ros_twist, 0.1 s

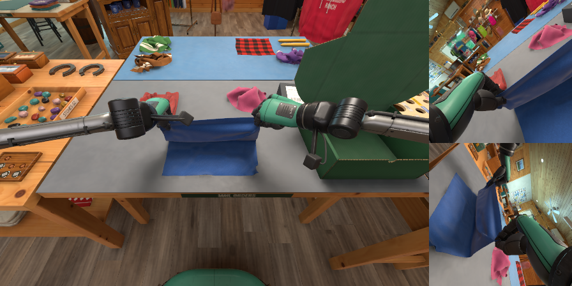R 522 -137 132, 56 11 -82, 29 90 32, 0, tips 14 43 124, 19 52 126, 4 50 126, -13 47 122, -28 49 109. L 527 142 118, 25 0 -97, -97 1 -25, 0, tips 16 -43 125, 23 -51 126, 4 -48 125, -12 -47 122, -28 -49 109. Base. Head 0 43. Camera 132 0 500, 65 0 -76, 0 -100 0

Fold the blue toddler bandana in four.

right_twist: {linear: {x: -0.092, y: -0.009, z: -0.059}, angular: {x: -0.11, y: 0.03, z: 0.11}}
right_gripper: {position: 0.000}
right_thumb: {thumb_x: 0.000, thumb_y: 0.000, thumb_z: 0.000}
right_index: {index_x: 0.000, index_y: 0.000, index_z: 0.000}
right_middle: {middle_x: 0.000, middle_y: 0.000, middle_z: 0.000}
right_ring: {ring_x: 0.000, ring_y: 0.000, ring_z: 0.000}
right_little: {little_x: 0.000, little_y: 0.000, little_z: 0.000}
left_twist: {linear: {x: -0.080, y: 0.000, z: -0.052}, angular: {x: 0.00, y: -0.18, z: 0.04}}
left_gripper: {position: 0.000}
left_thumb: {thumb_x: 0.000, thumb_y: 0.000, thumb_z: 0.000}
left_index: {index_x: 0.000, index_y: 0.000, index_z: 0.000}
left_middle: {middle_x: 0.000, middle_y: 0.000, middle_z: 0.000}
left_ring: {ring_x: 0.000, ring_y: 0.000, ring_z: 0.000}
left_little: {little_x: 0.000, little_y: 0.000, little_z: 0.000}
cmd_vel: {linear: {x: 0.000, y: 0.000}, angular: {z: 0.00}}
head: {pan: 0.00, tilt: 0.00}
